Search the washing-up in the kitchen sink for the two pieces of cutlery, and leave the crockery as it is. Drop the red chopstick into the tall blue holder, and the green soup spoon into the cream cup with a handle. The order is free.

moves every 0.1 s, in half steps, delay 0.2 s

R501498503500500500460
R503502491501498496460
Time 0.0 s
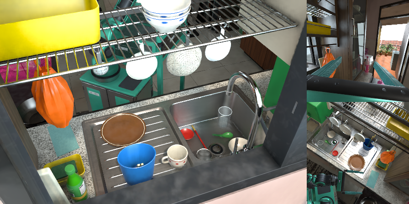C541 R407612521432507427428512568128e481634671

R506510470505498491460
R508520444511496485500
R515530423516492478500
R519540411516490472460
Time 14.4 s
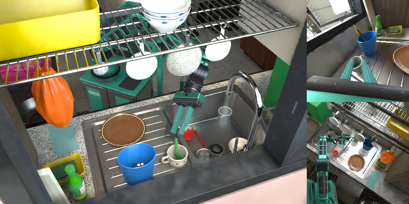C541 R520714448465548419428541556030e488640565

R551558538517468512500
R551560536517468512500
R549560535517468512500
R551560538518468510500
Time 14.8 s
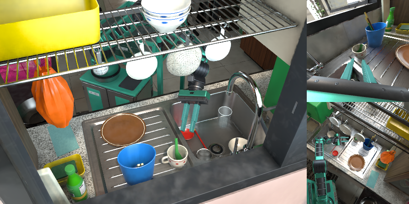C541 R531726456479555419413528541030e487638568

R545558536518468510500
R543562535518468510500
R542566537518466510500
R539566536516466510500
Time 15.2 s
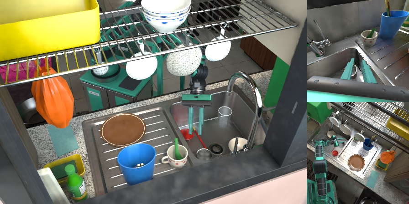C541 R541740464493564424404516522030e486637567

R536568537516466510500
R534568537518468510500
R535568539518468510500e490520461
R533568539516468510500
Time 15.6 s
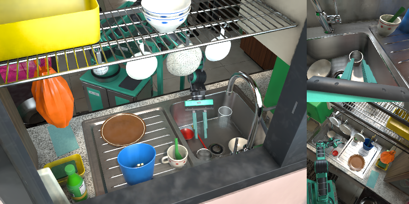C541 R549755471506573432400507498030e486639564

R530564537514468509500
R525554532512474508500
R519542525511480506500
R513526517508486503500
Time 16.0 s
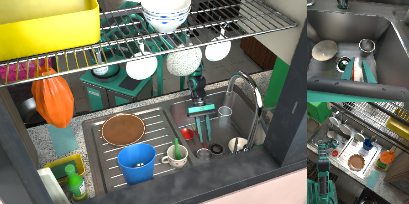C541 R556769479514581443403500476030e486643560

R507514511504492501500
R504508506502496501500
R501502503
hold
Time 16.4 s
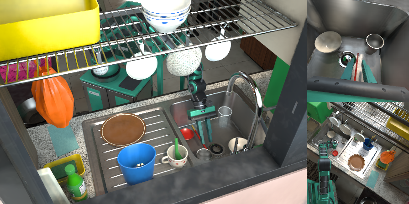C541 R558774481517583447405500469030e486644559

hold
hold
R502516501
R502534501
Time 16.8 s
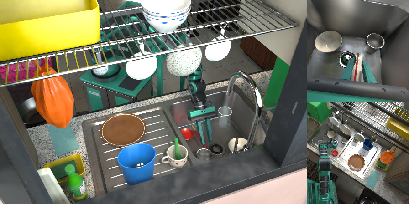C541 R558774481517583447405500469030e486644558

R502542501
R502536501
R500528500
R500512500
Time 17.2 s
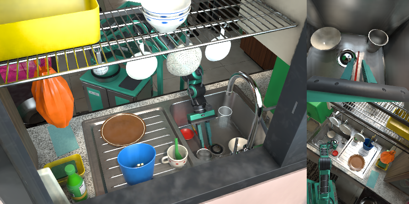C541 R558782481517583447405500469030e489649556

R501506503
hold
hold
hold
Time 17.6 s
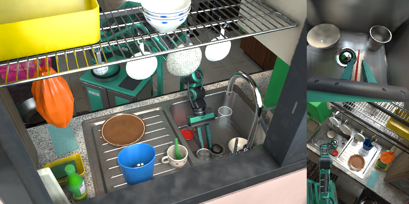C541 R558784481517583447405500469030e490650556

R500498500500500500470
hold
hold
hold
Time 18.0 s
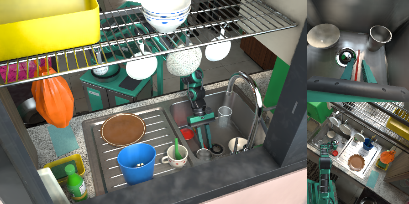C541 R558784481517583447405500469030e490650555

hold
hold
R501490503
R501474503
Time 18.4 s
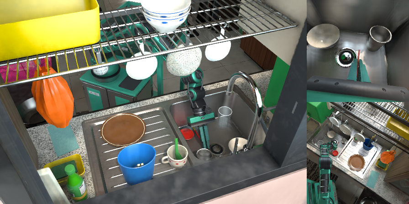C541 R558784481517583447405500469007e490650555

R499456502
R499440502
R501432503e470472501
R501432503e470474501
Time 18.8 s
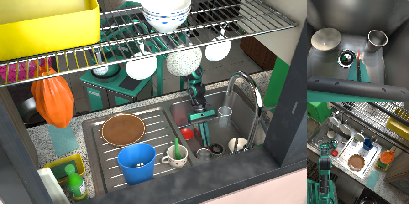C541 R558775481518583447405500469008e487645558

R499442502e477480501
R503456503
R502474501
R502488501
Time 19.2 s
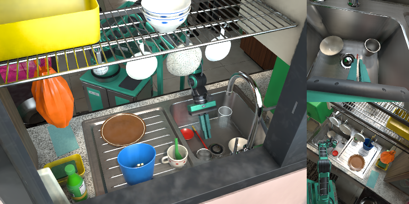C541 R558763481517583447405500469008e483638561

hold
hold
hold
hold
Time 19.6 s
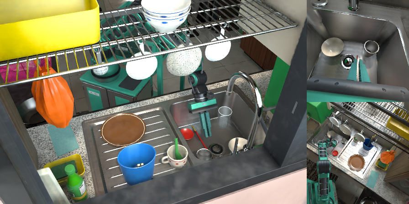C541 R558761481517583447405500469000e482638562

R501514503500500500530
R501532503
R501552503
R501562503
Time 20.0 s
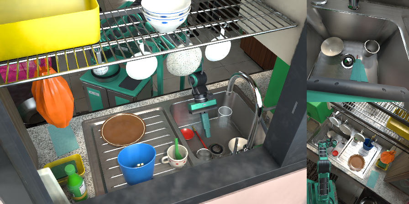C541 R558765481517583447405500469000e483639561

R501564504500498500500
R501558503
R501546503
R501532503
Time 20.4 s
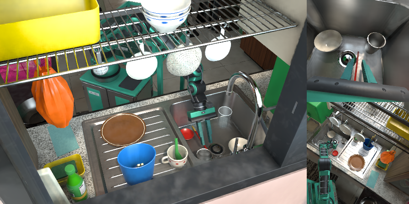C541 R558779481518583448405500468030e488647557

R499518502
R500510500
hold
hold
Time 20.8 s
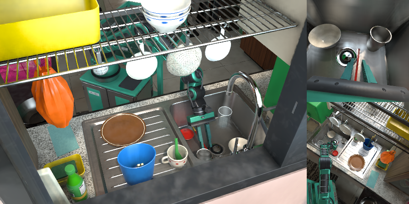C541 R558784482518583447405500468030e490650556

hold
R499500502500500500470
hold
hold
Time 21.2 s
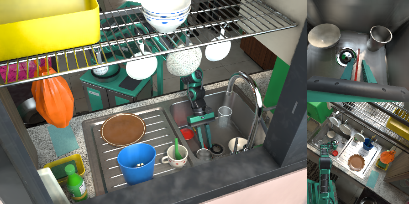C541 R558784481518583447405500468030e490650556

hold
hold
hold
hold
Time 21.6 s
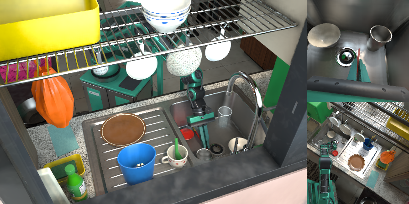C541 R558784481518583448405500468007e490650555

hold
R501490503
R501474503
R501456503
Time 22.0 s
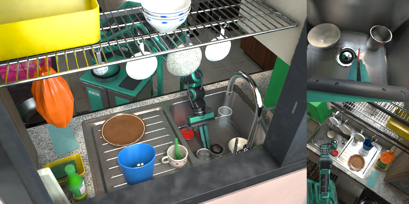C541 R558783481518583447405500468007e489649556

R502438501e473476497
R502432501e470472501
R499432502e472472503
R501442504
